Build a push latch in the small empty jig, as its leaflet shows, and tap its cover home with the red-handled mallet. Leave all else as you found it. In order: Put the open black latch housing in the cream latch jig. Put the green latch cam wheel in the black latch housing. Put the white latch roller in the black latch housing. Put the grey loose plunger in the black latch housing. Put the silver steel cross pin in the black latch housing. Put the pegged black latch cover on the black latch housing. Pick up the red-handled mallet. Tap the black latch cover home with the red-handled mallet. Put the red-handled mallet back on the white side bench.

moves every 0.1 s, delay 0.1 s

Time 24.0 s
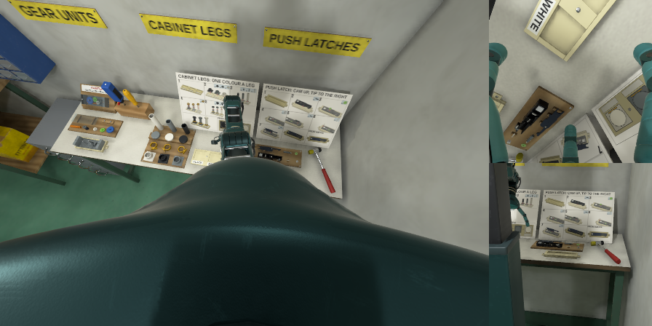C568 R487700356500600500503500600148t500416653i573542653m427542653e495618313

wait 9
R500500501501499500500
R501500506503495503500t500506500i495497500m505497500
R503500512507489505500t500512500i490494500m510494500
R506498519512481508500t500511500i490494500m510494500
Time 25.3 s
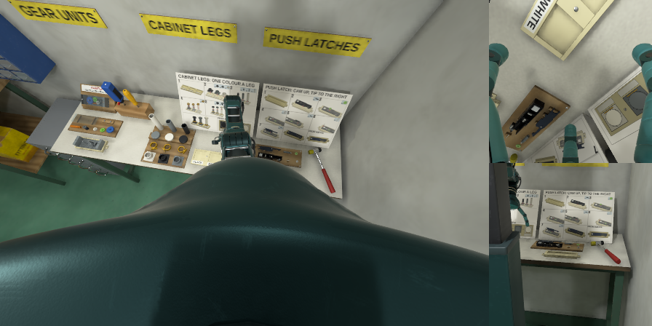C568 R488700358497600503498497600145t500419653i570540653m430540653e495618313

R508497522515475509500t500509500i491495500m509495500
R511493522516469509500t500506500i491495500m509495500
R513490519516466507500t500505500i491495500m509495500
R516488514515464504500t500505500i491495500m509495500
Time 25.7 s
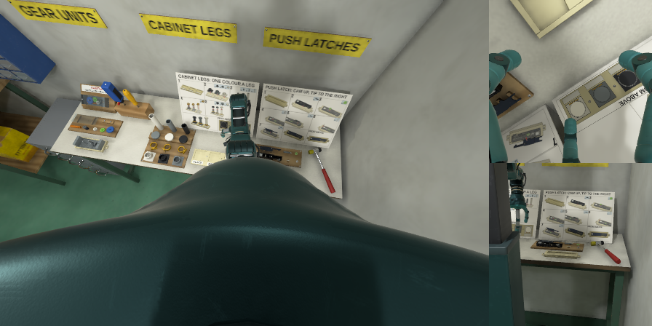C568 R491698367480596519463475589118t500431653i558533653m442533653e498622309

R519487509514462501500t500507500i491495500m509495500
R523486502512462497500t500508500i490495500m509495500
R527485496510462494500t500508500i490494500m510494500
R532484491507462491500t500508500i490494500m510494500
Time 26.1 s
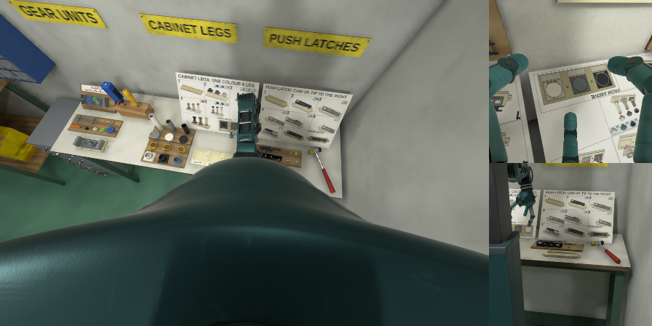C568 R499692370468592522424461551096t500440653i547527653m453527653e502628302

R536483486504462488500t500508500i490494495m510494496
R541482482501463484500t500508500i490494490m510494490
R544481479499465482500t500508500i490494486m510494486
R543480478497469482500t500511495i496498493m506496490
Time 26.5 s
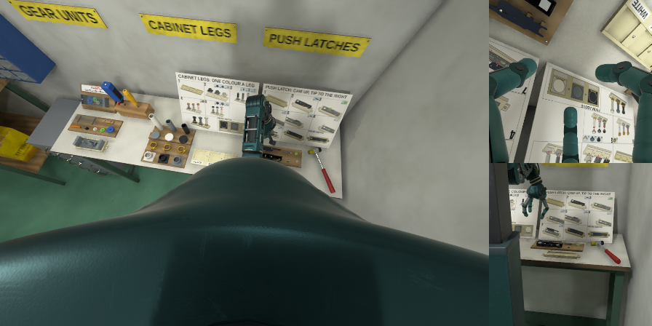C568 R513686365474596513404473507072t500448653i535520648m465520649e505633294

R539482478496475482500t500512490i497498493m503498493
R531485482496482485500t500512487i498499496m502499496
R521489487496488490500t500510490i499499499m501500499
R511494493497494495500t500509498i492495496m509495495
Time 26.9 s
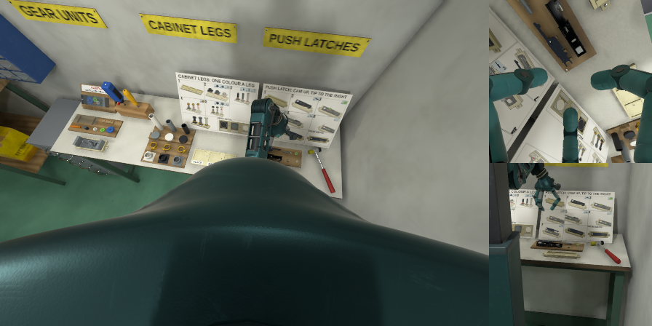C568 R531678356497600502405498470051t500464642i528516637m472516637e506636287

R504499497499498498500t500496504i499500499m501500500
Rt500498500
Rt500500495
Rt500503494
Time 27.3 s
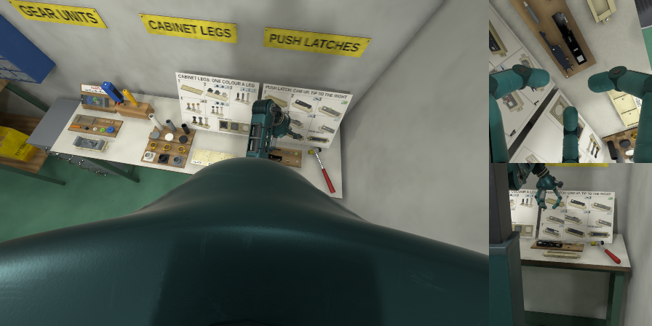C568 R533677354500600500406500466047t500466641i526515636m474515636e507637285

R499503501e500503501
R499510501e500509501
R500517500e500517501
R500523500e500522500
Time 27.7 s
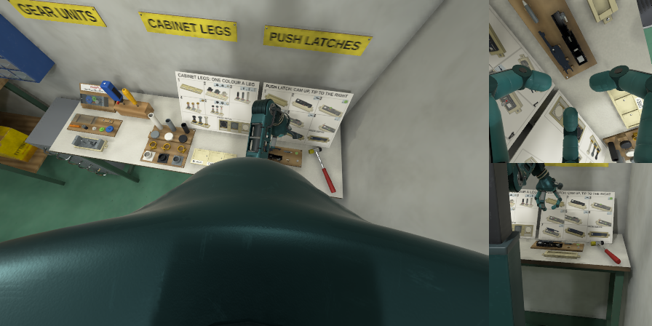C568 R533677355500600500406500467047t500468637i527516636m473516637e506636286

R500527500e500523499
R500527500e500522499
R500523500e500521500
R500520500e500521500
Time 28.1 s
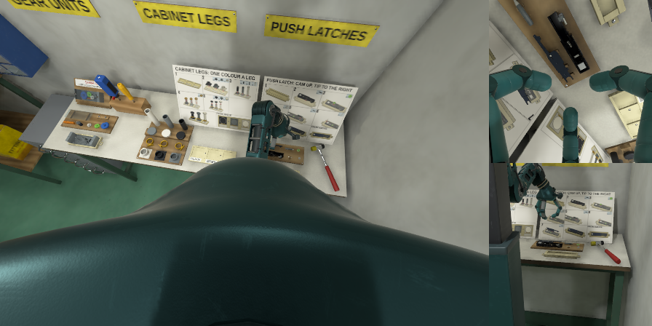C568 R533679355500600500406500466047t500468637i527516636m473516637e506636285

R500520500e500521500
R500521500e500521500
R500520500e500521500
R500521500e500521500
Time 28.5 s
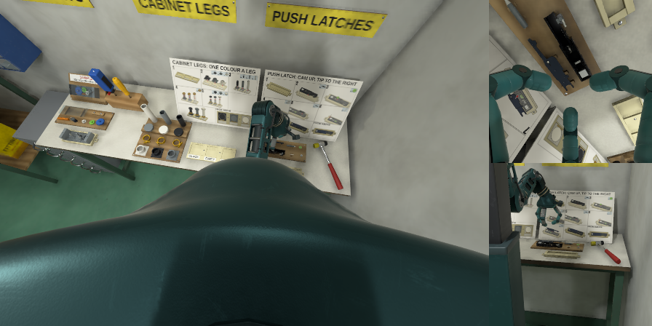C568 R533679355500600500406500467047t500468637i527516636m473516637e506637285

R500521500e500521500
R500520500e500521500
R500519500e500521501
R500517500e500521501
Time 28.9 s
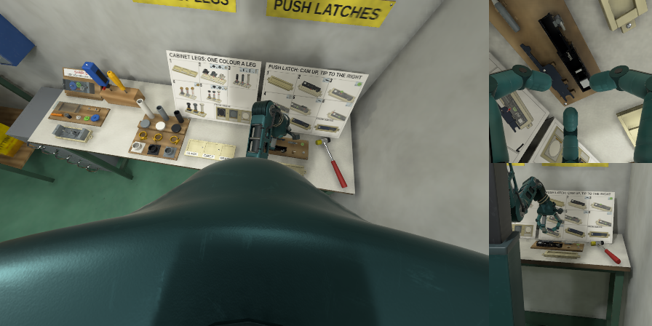C568 R533679355500600500406500467047t500468637i527516636m473516637e506637285

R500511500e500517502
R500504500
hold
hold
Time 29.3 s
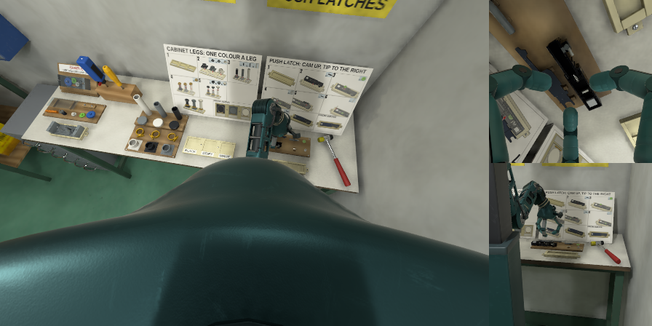C568 R533676355500600500406500467047t500468637i527516636m473516637e507637286

hold
hold
R494505502
R488510504499499500500
R485517504
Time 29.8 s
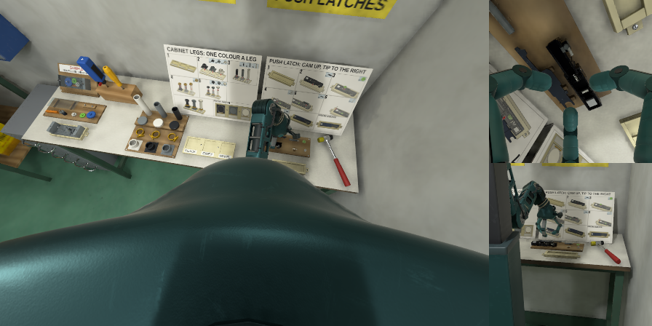C568 R532677355500600500406500467047t500468637i527516636m473516637e506637286

R485520505
R489521503
R494519502
R498515500
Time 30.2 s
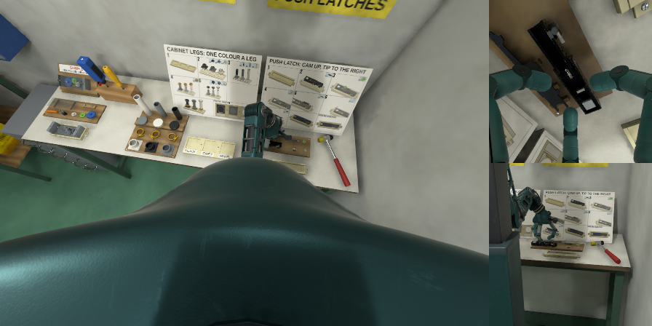C568 R527685357500600499406500466047t500468637i527516636m473516637e504637286

R499510500
R500505500
hold
hold
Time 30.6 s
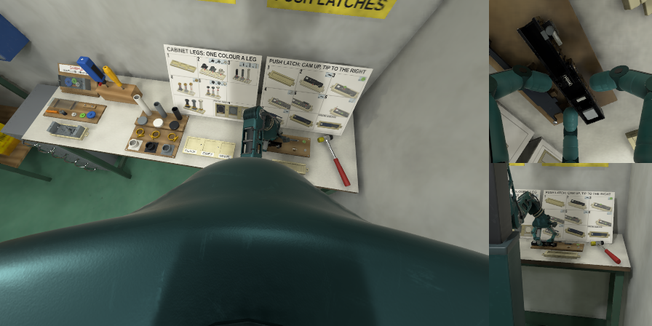C568 R526689357500600500406500466046t500469636i527516636m473516637e504637286

Rt500503501i496498501m505497500
R499502500
Ri496498500
Rt500505501i495497500m505497500
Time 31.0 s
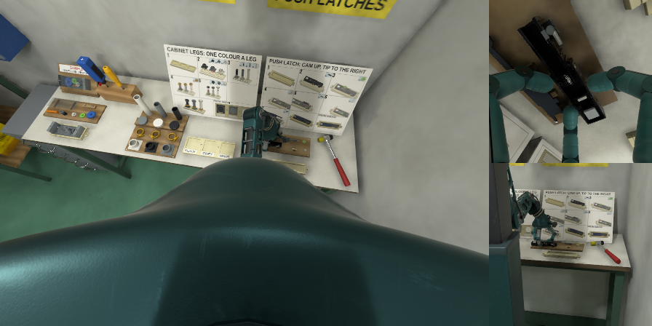C568 R526689357500600500406500466040t500471636i525514637m477514637e504637286

Ri495497500m505497500
Rt500503501i500500499m500500499
Rt500503500i500500499
Rt500503500
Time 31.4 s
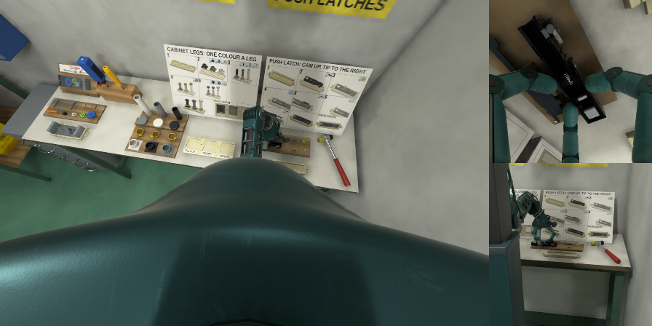C568 R526689357500600500406500466035t500475636i524514637m479512637e504637286

Rt500503500
Rt500503500
Rt500500501
Rt500500499i496497498m503498499
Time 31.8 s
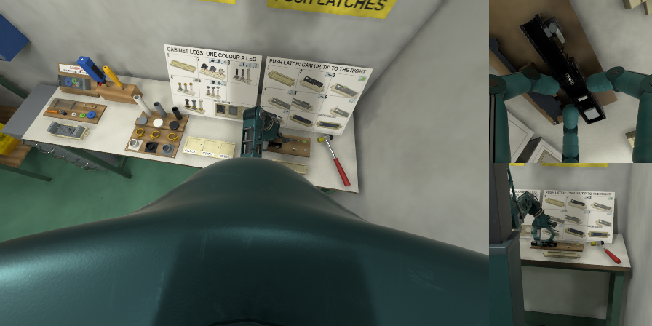C568 R526689357500600500406500466035t500477636i525514637m478513636e504637286

Rt500502498i492495496m506496497
Rt500505497i490494494m509495495
R502497499m507496496
R504489496i490494495m507496497
R510483488
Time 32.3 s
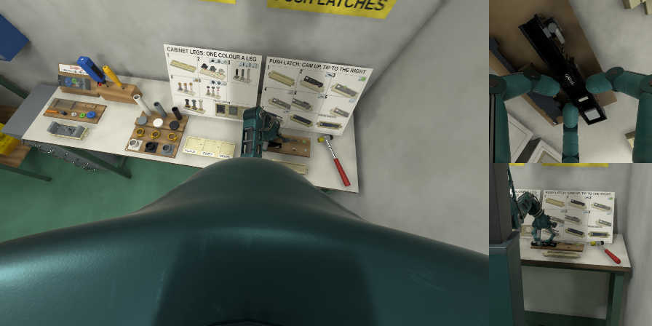C568 R526690357500600499406500466032t500478635i524514636m480511635e504637285

R519482476
R529486465m506497496
R535490458
R536496457
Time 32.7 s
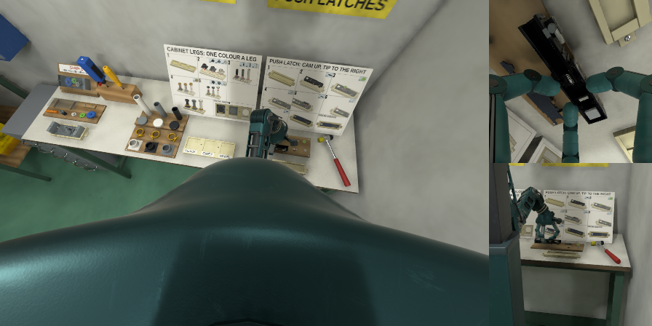C568 R532683350500600500406500466031t500478635i524514636m481511635e506640278

R533502460
R525506469499499499500
R517509479
R510508488
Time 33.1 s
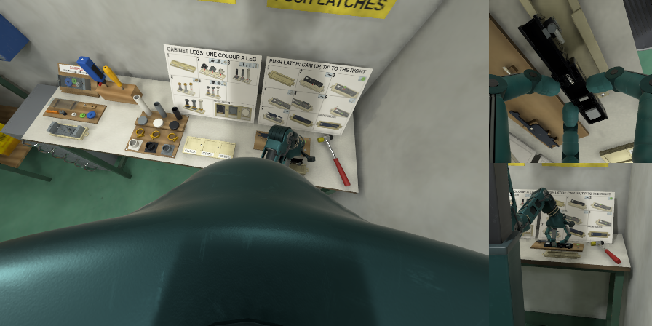C568 R546682333499600500406499466030t500478635i524514636m482511635e507642267

R504505495
hold
hold
hold
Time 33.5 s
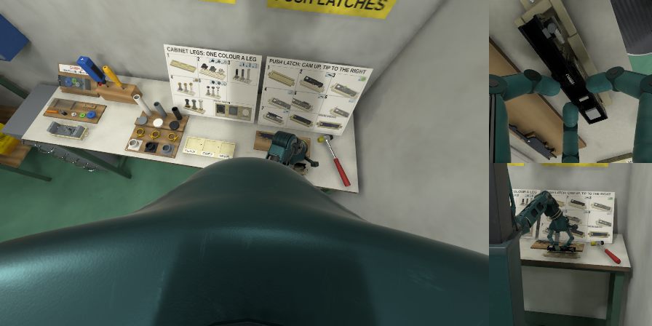C568 R549685328500600499406500465030t500478635i524514636m482511635e507643264

R500504500502501500500
R500508500503501500500
R500511499503501500500
R500510500
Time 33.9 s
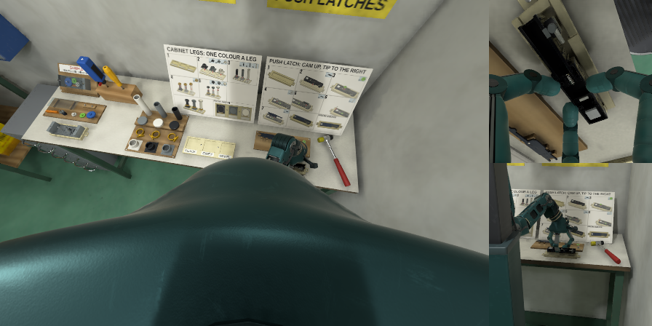C568 R549687329500600502406501466030t500478635i524514636m482511635e506643263

R500508500
R500506500
hold
hold
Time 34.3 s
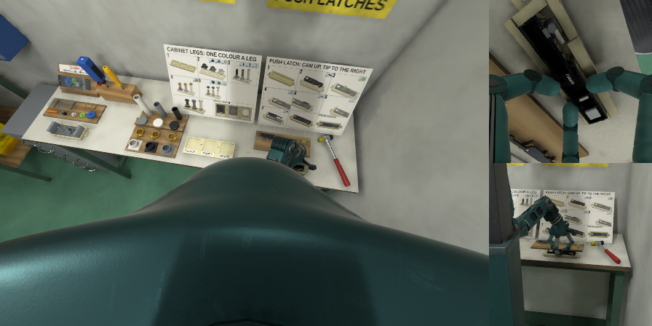C568 R549690329500600503406501466030t500479635i524514636m482511635e506643262

hold
Rt500502499i491495496m504498498
Rt500497500i496498498m498501500
Rt500491502i502501500m492504502
Rt500489502i504502500m490506502
Rt500490502i505503501m490506502
Rt500495500m494503501
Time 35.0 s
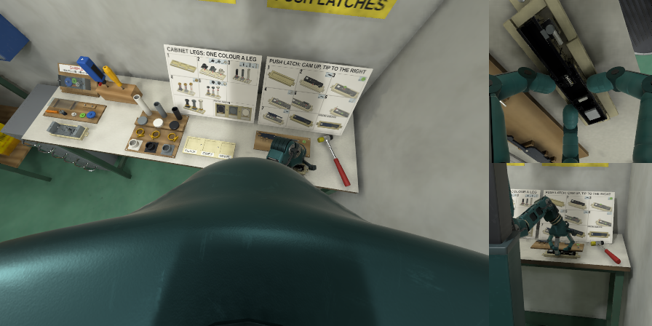C568 R549690329500600503406501466041t500471637i525515636m476514636e506643262

R500498500t500498500i503502501m498501500
R500495500
R500492500t500501500
R500491501i499500500
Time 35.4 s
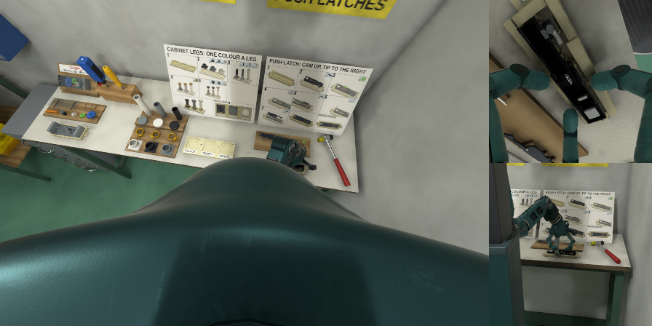C568 R549689328500600503406501466051t500466637i529517637m471517637e506643262

R500491501
R500493500
R500495500
hold
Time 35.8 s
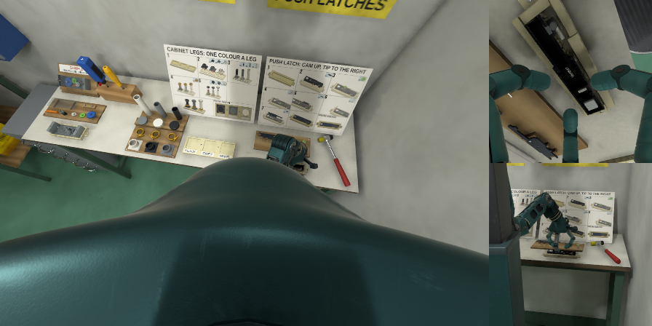C568 R549686329500600503406501466050t500467637i529516637m471517636e506643262

hold
hold
R504493504t500505500i495497500m506497500
R509487511t500511500i490494500m511494500
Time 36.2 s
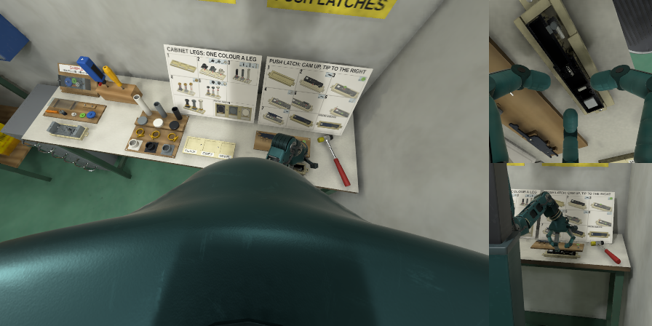C568 R549685329500600503406501466049t500467637i528516637m471517636e506643263

R519487523499502500500t500511500
R527492532499505500500t500506500i495497500m505497500
R533496541499507500500t500504500i496498500m504498500
R536501544499508500500t500500498i497498498m503498498
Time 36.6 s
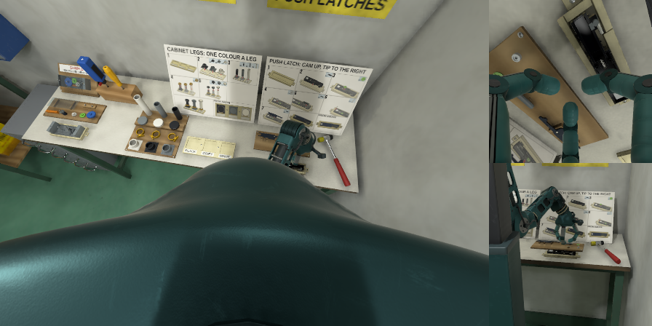C568 R558681339500600502405501470028t500478637i519511637m481511637e512641273

R534505541499508500500t500505496i490494494m509495494
R528508534499507500500t500499500i499499500m501500500
R519510524t500503499i495497497m505497498
R512511516501502499500t500499502i504502503m496502503
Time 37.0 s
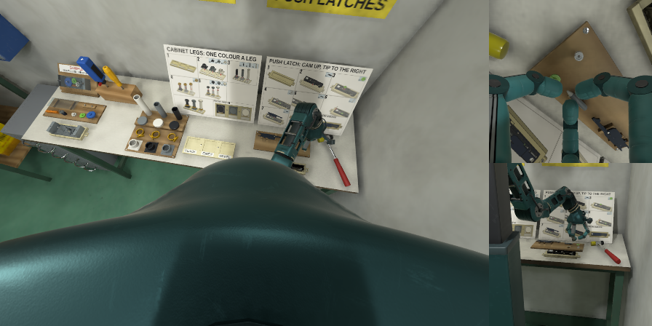C568 R571683355499600499402499480018t500480635i514508634m486508634e522631292

R506508507
hold
R500500500
R499500500500500500500
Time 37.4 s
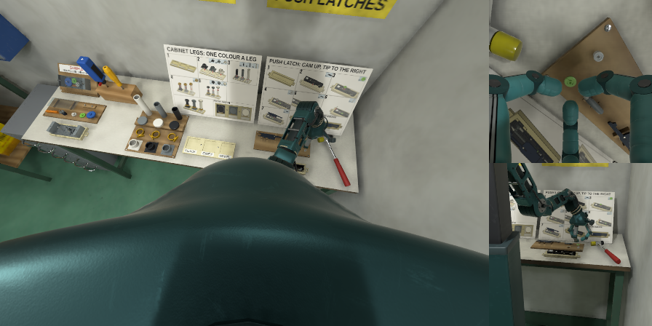C568 R573686358500600500402500481022t500480636i516509636m483510636e525628296

hold
R500500500500501500500
R500501500500505500500
R500502500500509500500
R500505501500511500500
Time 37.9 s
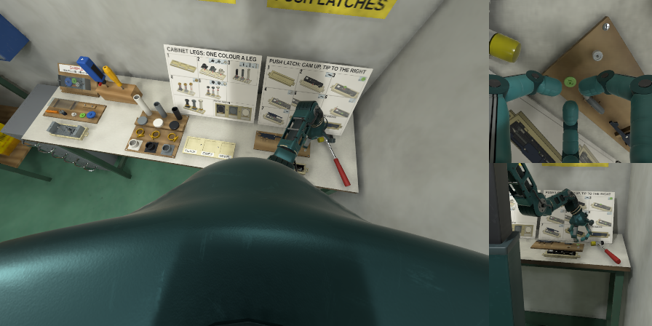C568 R573686358500600500401500486023t500480636i517510636m483510636e525627297

R499509501500511500500
R499511501500508500500
R499511500
R499509500
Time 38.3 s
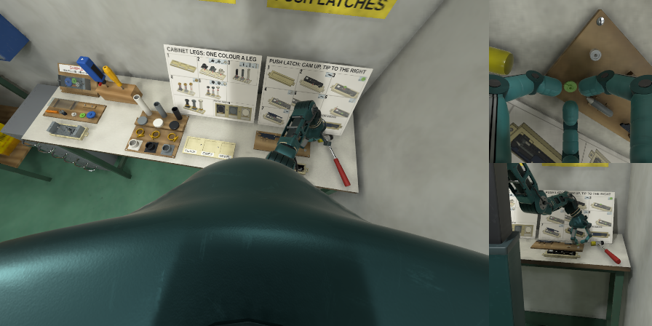C568 R573690358500600500400500499023t500480636i517510636m483510636e525625299

R500507500
hold
R500502500
hold
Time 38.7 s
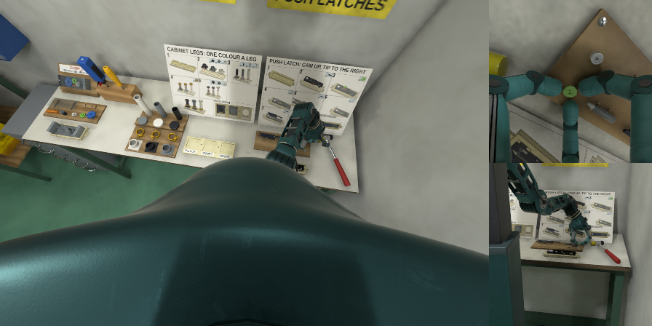C568 R573692358500600500400500499023t500480636i517510636m483510636e526625300

Rm500500501
Rt500503501i498499501m502499501
Rt500505501i496498501m504498501
Ri496498500
Rt500504500i496497500m504497500
Rt500504500i496497500m504497500
Rt500504500i496498500m504498500
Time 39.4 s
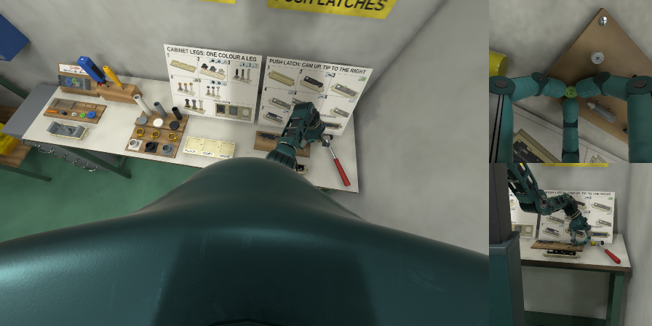C568 R573692358500600500400500499014t500485636i513508636m486508637e526625300

Rt500500499i499499499m501499499
Rt500501498i497498497m503498497
R499501499
R497494496t500501499
